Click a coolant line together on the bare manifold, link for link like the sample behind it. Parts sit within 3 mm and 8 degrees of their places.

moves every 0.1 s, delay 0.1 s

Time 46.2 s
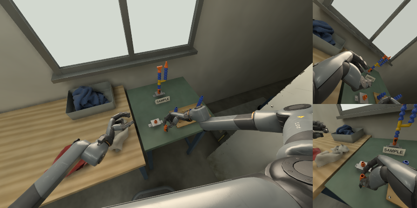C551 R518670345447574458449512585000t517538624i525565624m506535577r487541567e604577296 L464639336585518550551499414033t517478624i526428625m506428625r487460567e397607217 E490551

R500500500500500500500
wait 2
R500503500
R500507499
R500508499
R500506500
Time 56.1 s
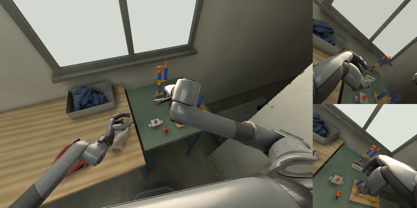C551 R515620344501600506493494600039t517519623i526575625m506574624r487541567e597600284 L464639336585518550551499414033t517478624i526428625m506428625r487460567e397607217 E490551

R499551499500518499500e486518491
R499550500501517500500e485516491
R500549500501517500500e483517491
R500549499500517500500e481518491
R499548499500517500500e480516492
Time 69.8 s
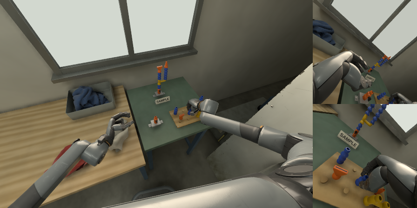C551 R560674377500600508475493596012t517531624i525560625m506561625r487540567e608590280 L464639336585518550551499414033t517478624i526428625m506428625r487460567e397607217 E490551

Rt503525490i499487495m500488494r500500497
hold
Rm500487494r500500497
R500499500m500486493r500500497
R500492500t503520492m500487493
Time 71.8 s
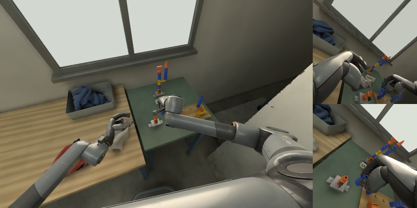C551 R504648358500600506475494597008t516535623i524558624m506560625r486543556e591600290 L464639336585518550551499414033t517478624i526428625m506428625r487460567e397607217 E490551

R484504494t502517495i499491497m500488494
R493508498500500500500t502512496i500494498m500491495e494502502
R498507500t502511497i500495498
Rt502509497i500496498
Rm500492496
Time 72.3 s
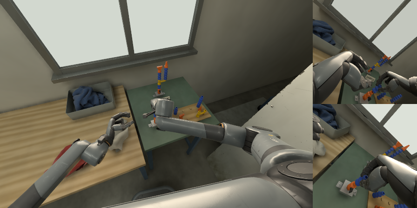C551 R499651357501600506475495597009t517534623i524558624m506560625r486543556e587601291 L464639336585518550551499414033t517478624i526428625m506428625r487460567e397607217 E490551

Rt501509497i500496499
Rt501513496i500495498m500491495
Rt501516495i499493498m500490495
Rm500489495
Rt502516495
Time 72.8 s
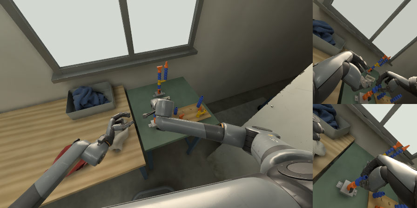C551 R499651357501600506475494597008t517534623i524558624m506560625r486543556e587601291 L464639336585518550551499414033t517478624i526428625m506428625r487460567e397607217 E490551

Rm500489494
hold
R501501500t501513496
R501505500i500494498m500490495
R502509501499500500500
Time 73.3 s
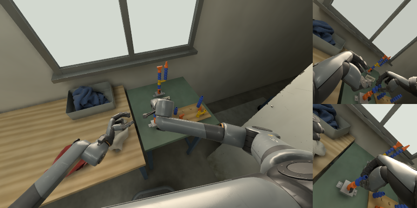C551 R499651357501600506475494597008t517534623i524558624m506560625r486543556e587602291 L464639336585518550551499414033t517478624i526428625m506428625r487460567e397607217 E490551

R501511501t501512496
R500510501i500495498
R500509500
R501509500499501499500
R502509500t502513496i500494498
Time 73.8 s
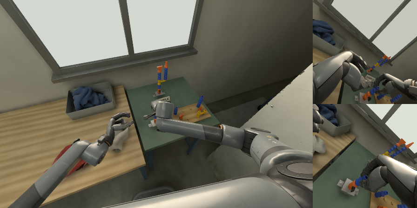C551 R499656358501600505475495597008t516534623i524558624m506559624r486543556e586603291 L464639336585518550551499414033t517478624i526428625m506428625r487460567e397607217 E490551

R503512499498500499500t502518494i499493498m500489495
R503516499t503523492i499491497m500487494
R504519499497501499500t502518494i499492497m500492497r500500501
Rt502513496i500494498m500494498r500500502
Rt501508498i500497499m500497499r500499503
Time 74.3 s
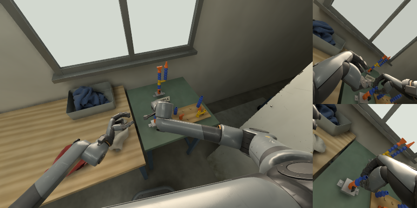C550 R499657359501600505475496597008t516534623i524557624m506559624r486543557e585603292 L464639336585518550551500414033t517478624i526428625m506428625r487460567e397607219 E490551

Rt501506499i500498500m500497500r500499503
Rr500499504
R504517499i500498499r500499503
R503513499498500499500
R502507499499500500500r500499501
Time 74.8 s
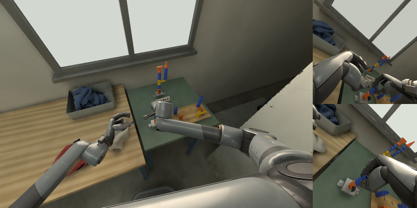C550 R499657359501600504475496597009t517533623i524558624m506559624r487541562e585603292 L464639336585518550551500414033t517478624i526428625m506428625r487460567e397607218 E490551

R501502499500500500500r500500501
R501498499e503497502
R500497499500500500500
R500498500t501507498i500496499m500496498
Rt501508498r500500499
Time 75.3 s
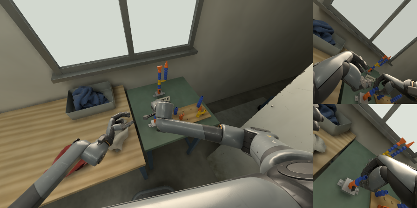C551 R499656357501600505475496597009t517533624i525558624m506559625r487541563e586602291 L464639336585518550551499414033t517478624i526428625m506428625r487460567e397607217 E490551

Rt501510497i500494499m500495498
Rt501511497m500495498r500500498
Rt501512496i499493498m500494497
Rt501514496r500501498
Rt502515495i499493497m500493497r500501498
Rt501511497i500494498m500495498
R500499499t500504499i500498499m500498499r500499500
R499500499t500499500i500501500m500501500r500499501
Rt500498500i500501500m500502500
Rt500498500i500502500m500503500r500500501
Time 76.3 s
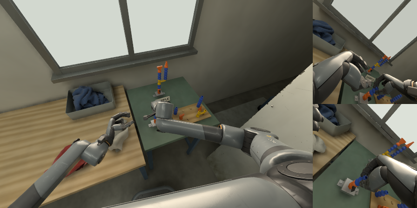C551 R499656357501600505475495597011t516532624i525559625m506559624r487541560e586603291 L464639336585518550551499414033t517478624i526428625m506428625r487460567e397607217 E490551

Rt500498500i500502500m500503500
Rt500495500i501507500m500505500r500500501
Rt500490500i501512500m500510500r500499503
R500499499t501489500i501514500m500512500r500499504
R501493500r500500504
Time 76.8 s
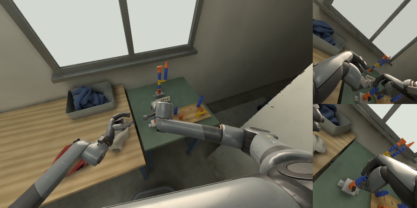C551 R499656357501600505475496597026t516525624i525568625m506567624r487540562e586603291 L464639336585518550551499414033t517478624i526428625m506428625r487460567e397607217 E490551

R504486501r500500503
R513484503500499500500i500501500r500500502
R524488505500498500500
R537497507500497500500
R547506508500497500500e533481486
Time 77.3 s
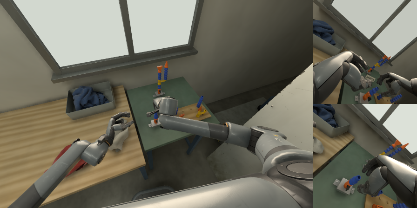C551 R509650359501600505473495596039t517519624i526575625m506574624r487540566e595598289 L464639336585518550551499414033t517478624i526428625m506428625r487460567e397607217 E490551

R550509509501497500500e533479484
R550510510501497500500e529479484
R550510509500497501500
R550510509500497501500
R550510509500497500500
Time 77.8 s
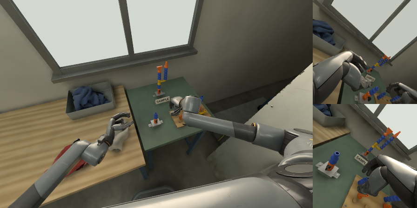C551 R534655364500600506467494594039t517519624i526575625m506574624r487540566e610586280 L464639336585518550551499414033t517478624i526428625m506428625r487460567e397607217 E490551

R550510510501497500500
R550510509501497500500
R550509509500497500500
R548509509500497500500
R543508509500497500500
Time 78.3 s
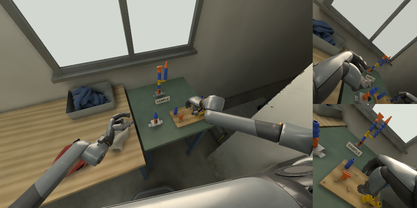C551 R563661370499600507461493592039t517519624i526575625m506574624r487540566e617576276 L464639336585518550551499414033t517478624i526428625m506428625r487460567e397607217 E490551

R533507506500498500500
R523504504
R511502502
R503500501
hold
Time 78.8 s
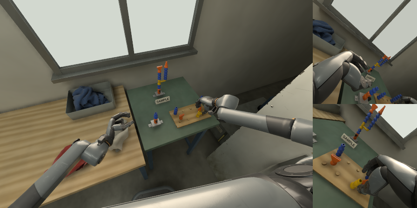C551 R574663372499600507459493591039t517519624i526575625m506574624r487540566e618572277 L464639336585518550551499414033t517478624i526428625m506428625r487460567e397607217 E490551

hold
hold
R499507500500499499500t500505500i500495500m500495500
R498513499t501514498i499494499m500494499r500500499
R498517499t500503500i500498500m500499500r500500501
R499519500t500506499i500496500m500497500r500500501
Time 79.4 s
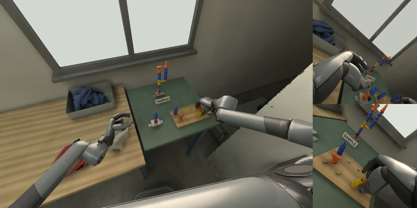C551 R574668372500600507459494591026t518527623i526570624m506570624r487540566e617576277 L464639336585518550551499414033t517478624i526428625m506428625r487460567e397607217 E490551

R500518500t499496501i500500501m500500501r500500501
R500515500i500499500
R500509500501500500500
Rt500499500
hold
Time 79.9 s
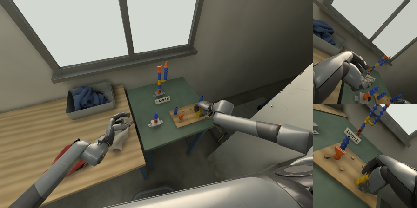C551 R574674372500600507459493591029t517524624i526569625m506570625r487540567e615581277 L464639336585518550551499414033t517478624i526428625m506428625r487460567e397607217 E490551

hold
hold
Rt500506500i499495500m500494500
R501500501499501500500t500512500i499489500m500488500
Rt500507499i500497500m500497499r500500499
Rt502524492i499488496m500489495r500500497
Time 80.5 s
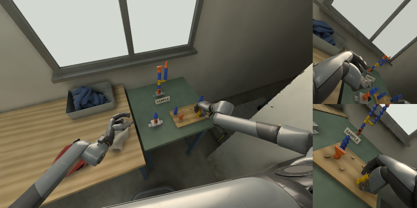C551 R574674372500600507460494591014t517532624i525562625m506562625r487540567e615581277 L464639336585518550551499414033t517478624i526428625m506428625r487460567e397607217 E490551

Rt500504499i500497499m500497499r500500499
Rt502520493i499487496m500487496r500500499
Rt505536481i498478491m500479490r500501498
Rt509548469i498472487m500474485r500500497
Rt508545471i498475488m500476486r500500497
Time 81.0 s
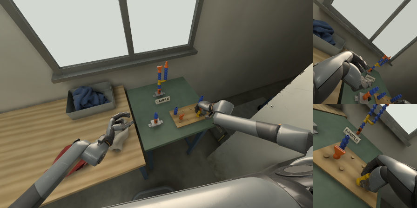C551 R574674372500600507459494591008t516535623i525560624m506560624r487541563e615581277 L464639336585518550551499414033t517478624i526428625m506428625r487460567e397607217 E490551

R500498500t507541476i498477490m500478488r500500497
R500491500t506535482i498480492m500481490r500500497e503490503
R498483500t505528487i499483494m500484493
R489477498t504522491i499487495m500488494r500501497
R477475495t503518493i499488496m500489495
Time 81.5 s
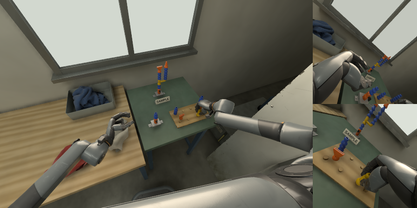C551 R572668371500600507459494591009t517535623i525561625m506561625r487541559e616576277 L464639336585518550551499414033t517478624i526428625m506428625r487460567e397607217 E490551

R465477493t502516494i499489496m500490495r500501498
R456479491t502519493m500489495r500501498
R452481491i499489496
R452482491t503525490i499486495m500487494r500501499
R453482491500499500500t504530486i499484493m500485492
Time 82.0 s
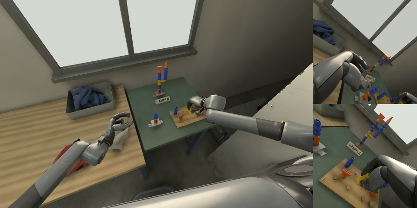C551 R552658367500600507460494591009t517534623i525560624m506560624r486542557e615579278 L464639336585518550551499414033t517478624i526428625m506428625r487460567e397607217 E490551

R453481491t505531485i499483493m500484492
R453482491e487511514
R452482491t505532485e485511516
R452482491
R452482490
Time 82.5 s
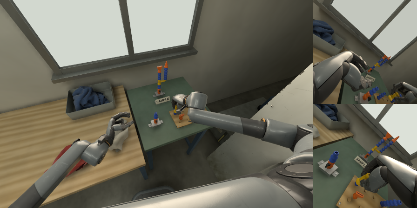C551 R523647362500600507459494591009t516535623i525560624m506560624r486543556e607586286 L464639336585518550551499414033t517478624i526428625m506428625r487460567e397607217 E490551

R453481491t505530487m500485493
R455482491
R462487492t504528487i499485494m500486493
R471493494e482506513
R484502497t504527489m500486494
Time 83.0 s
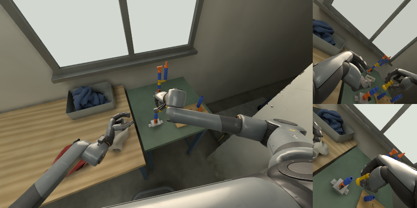C551 R503639358500600506459494591009t516535623i525560624m506560624r486543556e595592295 L464639336585518550551499414033t517478624i526428625m506428625r487460567e397607217 E490551

R494507499
R499506499
Rt504526489i499486495
R500501500
Rt504525490i499487495m500488494
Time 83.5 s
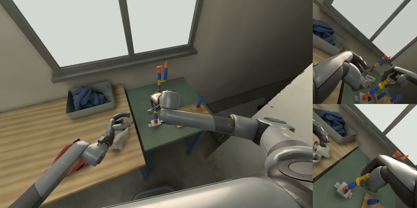C551 R499641357500600506459494591009t517534623i525560624m506560624r486543556e593593295 L464639336585518550551499414033t517478624i526428625m506428625r487460567e397607217 E490551

Rt503522492i499488496m500489495
Rt502516494i499491497m500492496
hold
hold
R500505499501495500500t502518494i499490497m500491496
R500510499503491500500t503521492i499488496m500489495
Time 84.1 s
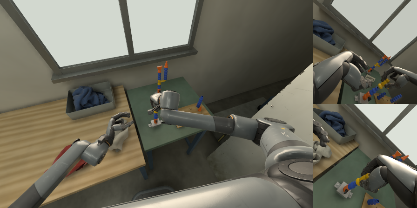C551 R499642357500600507456494590010t517534623i525560624m506560624r486543556e594593295 L464639336585518550551499414033t517478624i526428625m506428625r487460567e397607217 E490551

R500511499502493500500t503523492
R500510499
R500510499t503522491
R500509500t503521492
R501508500499501500500
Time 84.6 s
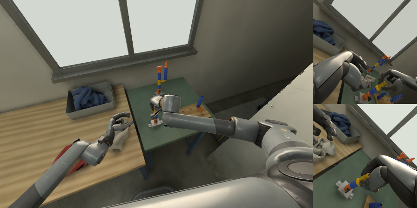C551 R499647357499600509451492587009t517534623i525560625m506560624r486543556e594594293 L464639336585518550551499414033t517478624i526428625m506428625r487460567e397607217 E490551

R502511500
R503514500498500499500t503524491i499487495m500488495
R503517500t504527489i499485494m500487494
R504517500t504529487m500486493
R504517500t504530486i499485494
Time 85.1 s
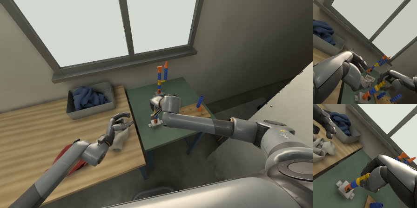C550 R499648358499600509450492586009t517534623i525560624m506559624r486543556e593595294 L464639336585518550551500414033t517478624i526428625m506428625r487460567e397607218 E490551

Rt504531486i499484494m500485493
Rt505532484i499483493
R503515500t505534483i499482493m500483492
R502511500t505533484
R502506500499501499500
R501501500
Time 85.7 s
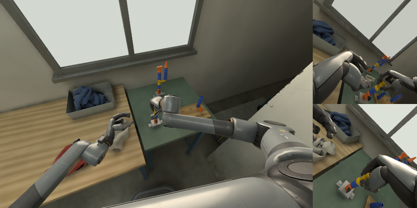C550 R499648357499600509451492587008t517535623i525560624m506560624r486543556e594595293 L464639336585518550551499414033t517478624i526428625m506428625r487460567e397607218 E490551

R500497500500500500500t504531485i499483493m500484492
R499497500t504530487i499484494m500485493
Rt503524490i499487495m500488494
R500497500t503522491i499488496m500489495
Rt503524490i499487495m500488494
Rt504526489i499486495m500487494
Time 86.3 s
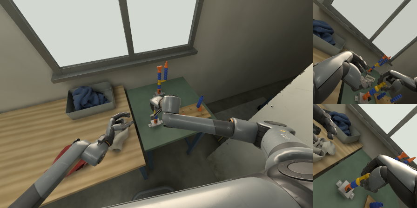C551 R499647357499600508451492587009t517534623i525560624m506560624r486543556e594595293 L464639336585518550551499414033t517478624i526428625m506428625r487460567e397607217 E490551

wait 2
R500499500t501513496i499493498m500493497
R500500500t499500500i500499500m500499500
Rt500499500i500501500m500501500
Rt500499500i500502500m500502500
Rt500499499i500502499m500502499
Rt500498500i500503500m500503500
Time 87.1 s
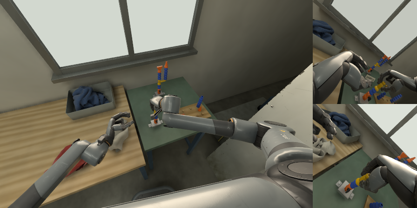C551 R499647357499600509451492587014t517532623i525562625m506562625r486543556e594595293 L464639336585518550551499414033t517478624i526428625m506428625r487460567e397607217 E490551

Rt500491500i501509500m500509500r500499504
R500499500t500487500i501512500m500513500r500499505
R500492500t500489500i501509500m500510500r500499505
R501484500m500505500r500499505
R504478501r500499505e506487506
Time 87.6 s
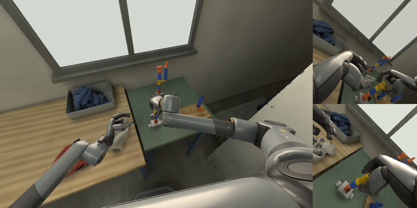C551 R499645357499600509451492587038t516520623i526574625m506575625r487541561e594594293 L464639336585518550551499414033t517478624i526428625m506428625r487460567e397607217 E490551

R507475504r500499504
R513480508500502500500
R520490511499505500500r500500501
R528504516499507500500r500500501
R534515519499508500500
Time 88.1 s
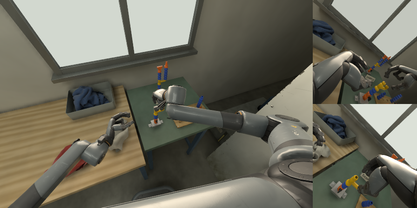C551 R506636361499600508455492589039t516518623i526574625m506575625r487540566e599588294 L464639336585518550551499414033t517478624i526428625m506428625r487460567e397607217 E490551

R537521522500508500500
R537523522500508500500
R538524522500508501500e507499493
R536525521499508501500
R528526516499506500500
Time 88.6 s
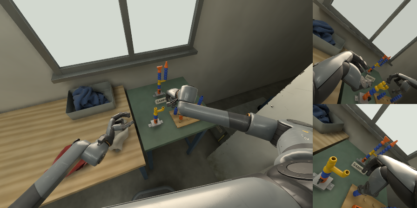C551 R528649374499600507471494595039t516518623i526574625m506575625r487540567e604587289 L464639336585518550551499414033t517478624i526428625m506428625r487460567e397607217 E490551

R519525511500504500500
R510523506
R503518502
R501510500
hold
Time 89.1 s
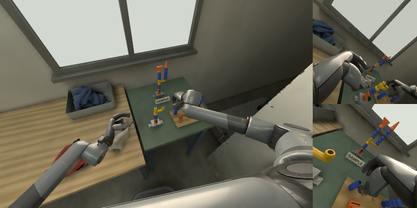C551 R534660377500600506474494596039t516518623i526574625m506575625r487540567e602591288 L464639336585518550551499414033t517478624i526428625m506428625r487460567e397607217 E490551

hold
hold
hold
R500504499501501499500t500504500i500495500m500495500
R500509499
R500513499t500504500
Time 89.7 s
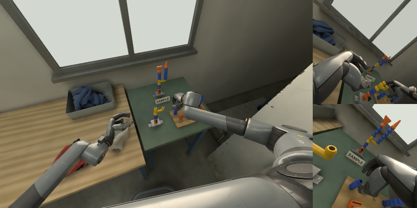C551 R534662377501600507475493597032t516522623i526570625m506571625r487540567e601593287 L464639336585518550551499414033t517478624i526428625m506428625r487460567e397607217 E490551

R500515500t501500500i500499500m500499500
R500514500t501508499i500496499m500496499r500500499
R501511500t500500501i500500501m500499500r500499500
R500506499t500504500i500498500m500498500r500500499
R500503499t500498501i500502501m500502501r500500501
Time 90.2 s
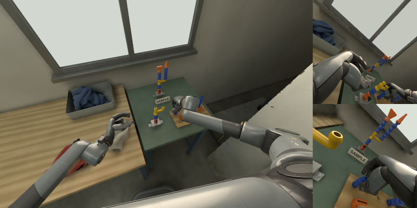C551 R534668377501600507475493597027t517525623i525568625m506568624r487540566e599596286 L464639336585518550551499414033t517478624i526428625m506428625r487460567e397607217 E490551

Ri500501500
Rt500499500m500501500
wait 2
Rt500506500i499493500m500494500
R501500501t500512500i499488500m500489500
Rt501513497i499492498m500494498r500500499
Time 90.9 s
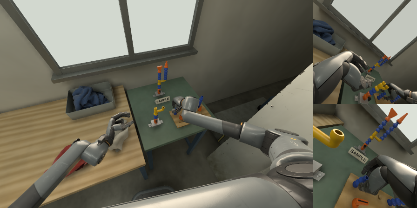C551 R534668377501600507475493597019t517529624i525564625m506564625r487540567e599596286 L464639336585518550551499414033t517478624i526428625m506428625r487460567e397607217 E490551

Rt499500500i500497499m500499500
Rt500502499i500496499m500498499
Rt500503500i500495500m500496500r500500499
Rt501506499r500500498
hold
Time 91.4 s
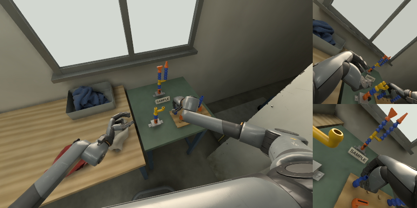C551 R534668377501600507475493597010t517533623i525558625m506561624r487540565e599596286 L464639336585518550551499414033t517478624i526428625m506428625r487460567e397607217 E490551

Ri500497499m500497499
R500499500t500505499m500496499
R500492499
R500482500t500507499i500496499r500500499
R500469500t501508498m500496498e511482505
R499459499t501509498i500495499m500495498
